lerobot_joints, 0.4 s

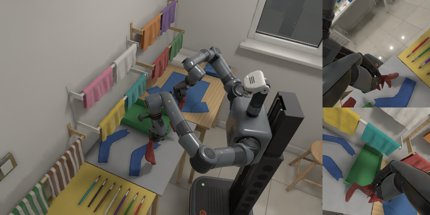R joints 98 78 -60 117 -87 107 -89, 422 -141 322, -16 9 -98, 83 -52 -18, 0, tips 16 44 121, 24 56 125, 6 56 124, -13 51 121. L joints 102 61 -74 98 121 -110 -140, 541 150 294, 35 -14 -93, 86 -35 38, 0, tips 19 -47 120, 25 -62 126, 6 -55 124, -13 -51 121. Torso joints 547. Base. Camera 465 1039 1346, 4 -73 -68, -99 -12 7
{"right_j1.pos": 97.6, "right_j2.pos": 78.0, "right_j3.pos": -59.6, "right_j4.pos": 117.2, "right_j5.pos": -87.1, "right_j6.pos": 107.3, "right_j7.pos": -89.1, "right_grip.pos": 0, "right_thumb_x.pos": 16.0, "right_thumb_y.pos": 44.3, "right_thumb_z.pos": 120.9, "right_index_x.pos": 24.3, "right_index_y.pos": 56.1, "right_index_z.pos": 124.6, "right_middle_x.pos": 5.6, "right_middle_y.pos": 56.1, "right_middle_z.pos": 124.0, "right_ring_x.pos": -12.9, "right_ring_y.pos": 50.6, "right_ring_z.pos": 120.9, "left_j1.pos": 102.4, "left_j2.pos": 61.4, "left_j3.pos": -73.7, "left_j4.pos": 97.6, "left_j5.pos": 121.5, "left_j6.pos": -110.2, "left_j7.pos": -140.0, "left_grip.pos": 0, "left_thumb_x.pos": 19.3, "left_thumb_y.pos": -47.4, "left_thumb_z.pos": 120.2, "left_index_x.pos": 24.8, "left_index_y.pos": -61.6, "left_index_z.pos": 125.6, "left_middle_x.pos": 5.6, "left_middle_y.pos": -55.2, "left_middle_z.pos": 124.1, "left_ring_x.pos": -13.0, "left_ring_y.pos": -51.4, "left_ring_z.pos": 120.8, "t1.pos": 547.3, "forward.pos": 0.0, "left.pos": 0.0, "turn_left.pos": 0.0}

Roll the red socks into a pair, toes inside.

{"right_j1.pos": 97.4, "right_j2.pos": 78.2, "right_j3.pos": -59.6, "right_j4.pos": 117.4, "right_j5.pos": -87.1, "right_j6.pos": 107.2, "right_j7.pos": -89.1, "right_grip.pos": 0, "right_thumb_x.pos": 20.5, "right_thumb_y.pos": 69.0, "right_thumb_z.pos": 107.9, "right_index_x.pos": 22.4, "right_index_y.pos": 37.9, "right_index_z.pos": 116.3, "right_middle_x.pos": 5.6, "right_middle_y.pos": 47.1, "right_middle_z.pos": 119.8, "right_ring_x.pos": -13.0, "right_ring_y.pos": 50.5, "right_ring_z.pos": 120.9, "left_j1.pos": 101.3, "left_j2.pos": 63.0, "left_j3.pos": -75.1, "left_j4.pos": 92.7, "left_j5.pos": 118.4, "left_j6.pos": -111.8, "left_j7.pos": -147.2, "left_grip.pos": 0, "left_thumb_x.pos": 21.1, "left_thumb_y.pos": -68.8, "left_thumb_z.pos": 108.3, "left_index_x.pos": 22.8, "left_index_y.pos": -39.6, "left_index_z.pos": 116.6, "left_middle_x.pos": 5.6, "left_middle_y.pos": -47.8, "left_middle_z.pos": 120.0, "left_ring_x.pos": -13.1, "left_ring_y.pos": -51.4, "left_ring_z.pos": 120.8, "t1.pos": 548.2, "forward.pos": 0.0, "left.pos": 0.0, "turn_left.pos": 0.0}
